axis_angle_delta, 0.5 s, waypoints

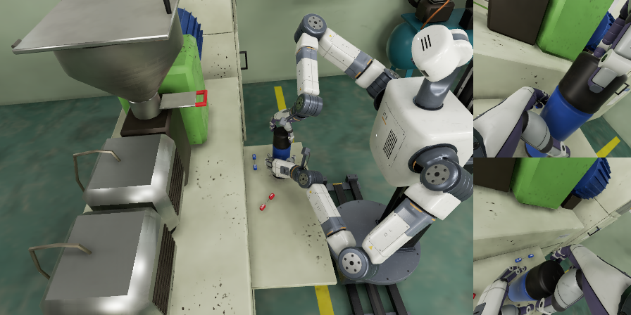R 451 -173 251, 0 0 -100, 58 -81 0, 82, tips 15 -1 124, 23 95 125, 6 96 125, -10 40 66, -21 39 60. L 452 -164 121, -12 -88 -47, -99 14 0, 93, tips 15 7 124, 21 -100 125, 4 -101 125, -12 -102 122, -28 -101 104. Camera 595 689 1074, 4 -68 -74, -100 4 -8

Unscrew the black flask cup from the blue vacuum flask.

right position: 0.0 0.0 -0.5; rotation: 0.12 -0.35 0.93 0.5; gripper: 7.2; thumb: 0.0 0.6 0.0; index: 0.0 -0.5 0.0; middle: 0.0 -0.5 0.0; ring: 0.0 0.0 0.0; little: 0.0 0.0 0.0
left position: -0.1 -0.5 0.0; rotation: -0.41 -0.49 0.77 0.1; gripper: 8.3; thumb: 0.0 -0.6 0.0; index: 0.0 0.5 0.0; middle: 0.0 0.5 0.0; ring: 0.0 0.4 0.0; little: 0.0 0.4 0.2
